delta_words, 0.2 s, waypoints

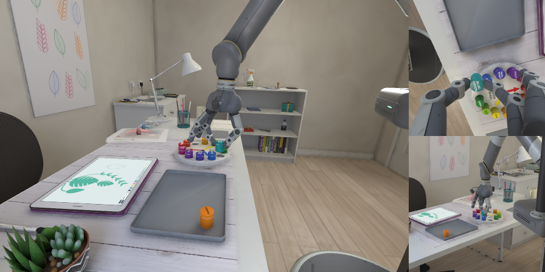R 61 218 653, -4 100 2, -91 -5 41, 24, tips 0 -25 175, 30 98 175, 0 22 177, -30 96 175. Base. Camera 323, 1 30 96, 100 -3 0

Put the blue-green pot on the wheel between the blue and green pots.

R right 6 down 5 away 38 tipaway 0 close 15t500512496i500497501m500481493r500499500
